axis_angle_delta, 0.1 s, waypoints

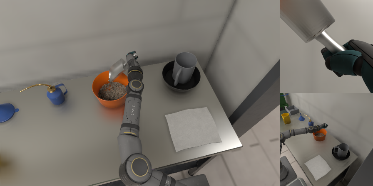R 719 70 255, 67 -59 -46, 73 40 56, 0, tips 35 69 73, 16 35 54, 4 36 57. Camera 75 217 963, 52 -13 -84, -24 -97 0

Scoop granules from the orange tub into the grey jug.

position: 0.0 -0.1 0.0; rotation: 0.95 0.29 -0.10 0.2; thumb: -0.3 0.0 -0.1; index: 0.4 0.2 -0.5; middle: 0.4 -0.5 -0.9
